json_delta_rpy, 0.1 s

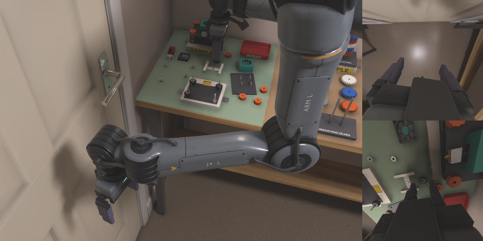R 389 -318 50, 0 0 -100, 19 -98 0, 34. L 330 380 70, 0 0 -100, 0 -100 0, 94. Base. Camera -23 729 852, 33 -61 -72, -88 -47 0

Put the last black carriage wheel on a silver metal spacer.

{"right": {"position": {"x": 0.5, "y": -0.4, "z": -6.4}}}
